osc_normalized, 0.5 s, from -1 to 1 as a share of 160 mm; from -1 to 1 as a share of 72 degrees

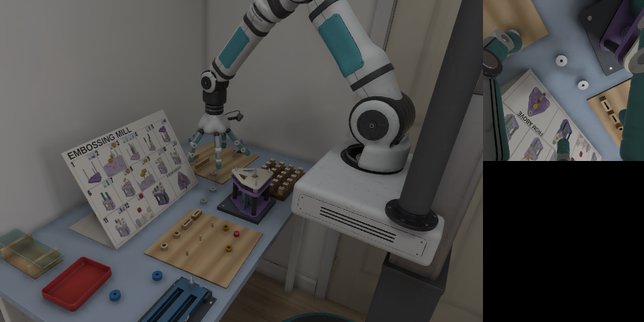R 573 -48 158, 0 0 -100, -20 98 0, 146, tips 0 -79 147, 110 -35 132, 48 67 147, -48 66 147, -111 -36 131. Base. Camera -65 792 686, 47 -75 -46, -83 -55 5

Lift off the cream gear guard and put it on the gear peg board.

[-0.447, -0.006, 0.131, -0.003, -0.004, -0.659, -0.58, 0.000, 0.028, -0.001, 0.000, 0.000, 0.000, -0.033, -0.048, 0.000, 0.032, -0.049, 0.000, 0.000, 0.000, 0.000, 0.000, 0.000, 0.000]
